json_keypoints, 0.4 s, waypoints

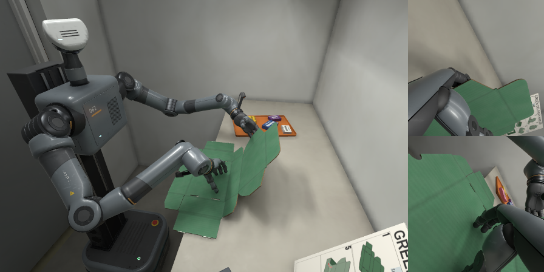R 586 -43 870, 35 6 -93, -3 100 6, 80, tips 14 -2 124, 28 94 125, 6 95 125, -17 95 121. L 711 120 1017, 9 -99 7, -79 -3 62, 72, tips 17 -2 123, 28 -90 125, 6 -92 125, -17 -93 121. Base. Camera 678 -671 1483, -18 83 -53, 98 20 -3
{"right": {"points": [544.1, -50.6, 981.9, 587.7, -92.8, 866.9, 584.8, 7.2, 872.7], "thumb": [14.1, -2.4, 123.5], "index": [27.8, 93.7, 125.4], "middle": [5.6, 95.0, 124.7], "ring": [-16.9, 95.4, 121.1]}, "left": {"points": [699.3, 239.2, 1008.4, 674.3, 118.5, 1045.2, 746.8, 121.4, 988.3], "thumb": [16.9, -2.3, 123.2], "index": [27.5, -90.2, 124.8], "middle": [5.6, -91.9, 124.6], "ring": [-16.7, -93.2, 120.9]}, "base": [0.0, 0.0, 0.000]}

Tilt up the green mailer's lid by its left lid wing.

{"right": {"points": [546.4, -52.2, 964.4, 588.0, -86.9, 849.3, 585.5, -2.7, 853.9], "thumb": [17.3, 6.8, 124.6], "index": [27.9, 90.8, 125.5], "middle": [5.6, 92.5, 124.7], "ring": [-17.4, 95.2, 121.1]}, "left": {"points": [621.8, 232.7, 1062.7, 580.2, 111.2, 1059.0, 665.7, 117.7, 1026.0], "thumb": [16.9, -2.2, 123.2], "index": [27.5, -91.1, 124.8], "middle": [5.6, -90.3, 124.6], "ring": [-16.8, -89.3, 120.9]}}
